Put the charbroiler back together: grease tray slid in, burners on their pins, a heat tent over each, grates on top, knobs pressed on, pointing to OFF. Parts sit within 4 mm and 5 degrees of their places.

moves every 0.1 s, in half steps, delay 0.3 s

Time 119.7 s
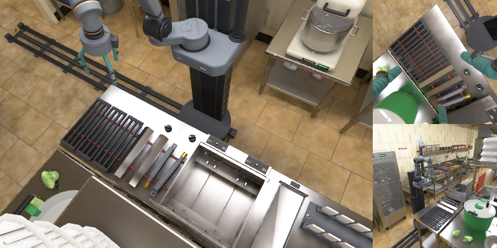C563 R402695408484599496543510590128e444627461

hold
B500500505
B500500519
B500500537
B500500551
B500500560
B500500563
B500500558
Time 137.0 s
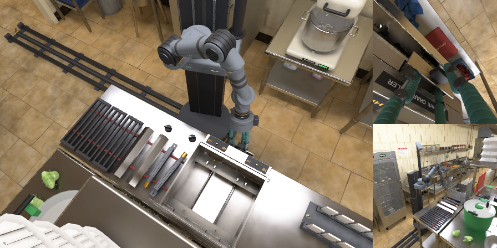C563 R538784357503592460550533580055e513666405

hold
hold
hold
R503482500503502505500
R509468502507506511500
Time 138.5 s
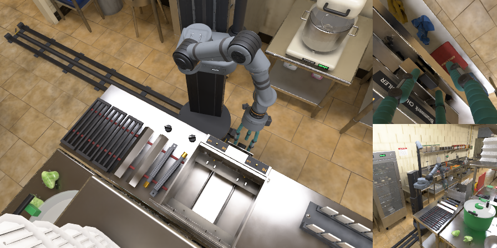C563 R543784362482594471550534580063e533664400

R489500485
R492500488
hold
R498500493
hold
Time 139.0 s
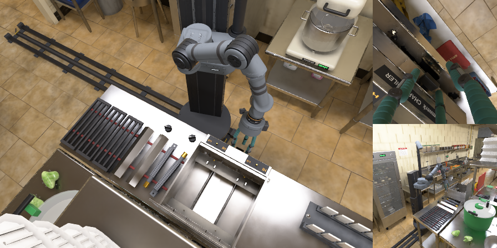C563 R539785357482594471550534580063e530665396

hold
R505484507
R510468522498502499500
R514460549498512496500
R507458569498526490487
R478452578497542485500
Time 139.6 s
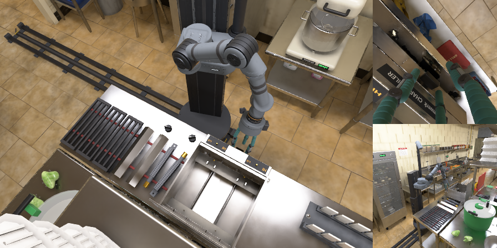C563 R540783358482594471550534579063e530664396

R442448574497554482500
R412452554498562480500
R396460530500566479500
R392468510501568480500
R390474496501568480500
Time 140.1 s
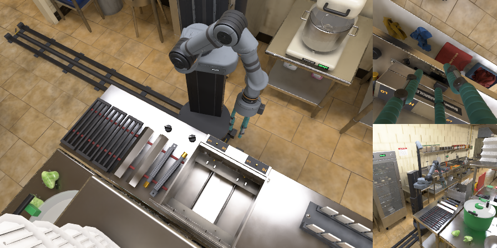C563 R534770376485595474578528556050e521651410

R393480487501568483500
R395484482502568486500
R399490477502568486500
R403492472502566486500
R402494467502566486500
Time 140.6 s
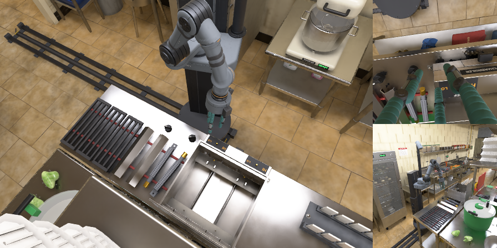C563 R504762377489598482599510496050e493642415

R402498464502566488500
R403504460503568490500
R405508454502568491500
R406514447502568491500
R406520441504568493500
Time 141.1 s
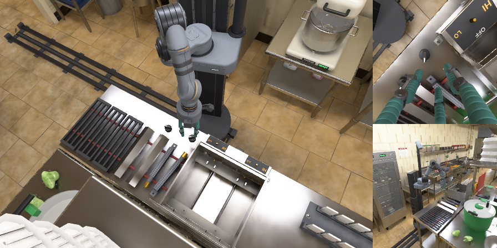C563 R477761368494599490578498437050e474641412

R409532434504566495500
R419542426504562495500
R440548428503554497500
R462552436503544500500
R482544453502528501500
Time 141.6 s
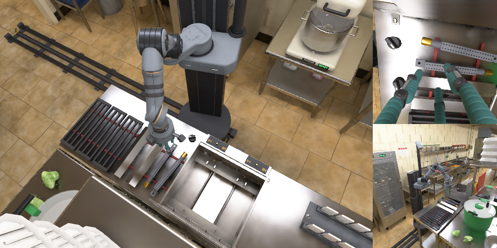C563 R451767353499600498524498403050e459651398

R493534471499516502500
R500518487
hold
R503500500
hold
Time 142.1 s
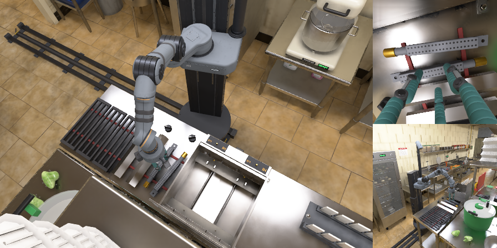C563 R443778340500600501493501400050e453666384

R501500498500502500500
R500496500500512500500
R500494500500524500500
R499492502500538500500
R496492502500550500500
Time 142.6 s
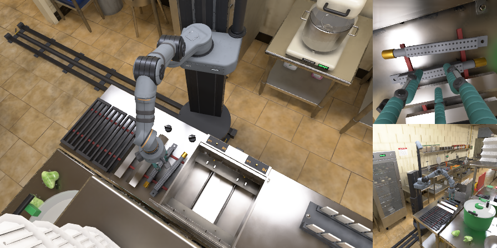C563 R444778340500600500492500400050e453666383

R493494502500556500500
R492496504500560500500
R492498504502562501500
R493500505502562501500
R493500505500556500500
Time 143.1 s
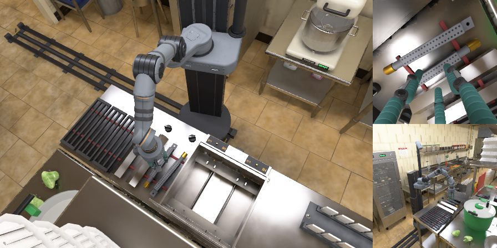C563 R443776340500600500451500413050e453664384

R492502504500550500500
R494508500500534500500
R497512500499520502500
R500508500499510502500
hold
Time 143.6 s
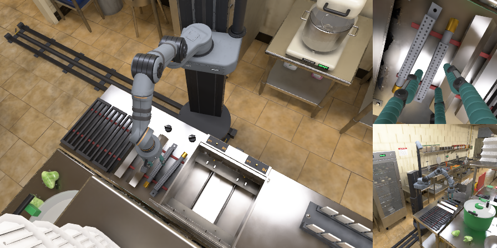C563 R440776342500600500414501450050e452664384

hold
hold
R500518500e496506486
R500536503
R500546503
R500548503
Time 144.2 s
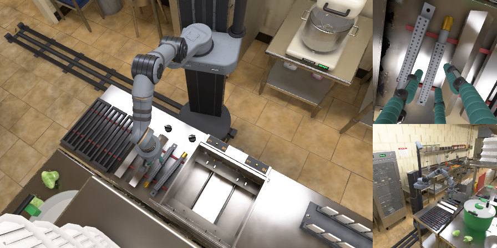C563 R440778342500600500410500455050e452664383

R500540500500500500500
R500530500
R500516500
hold
R500500500
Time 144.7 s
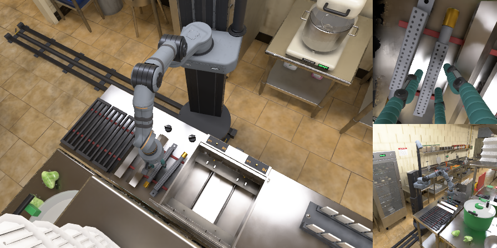C563 R440789342500600500411500455050e451671379

R500500500500500500479
hold
hold
hold
hold
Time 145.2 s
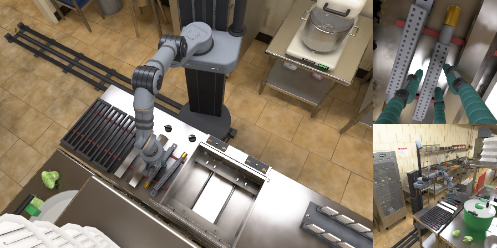C563 R440791342500600500411500455046e450672378

hold
hold
hold
hold
hold
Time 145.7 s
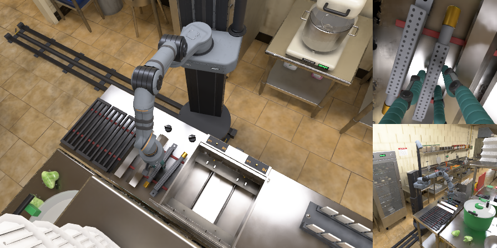C563 R440791342500600500410500456039e450672378

R502478501
R500456500500498500500
R500438497500492500500
R500424500500482500500
R501410498500462500500
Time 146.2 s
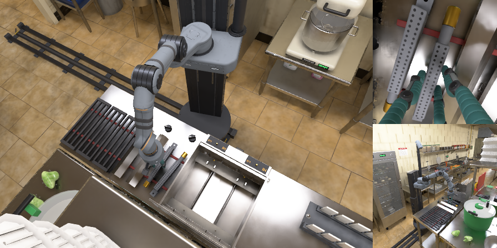C563 R440788342500600500411500455038e451671378

R504402498500442500500
R507400495500430500500
R508406494500428500500
R513412490500428497500
R518416489501428498500
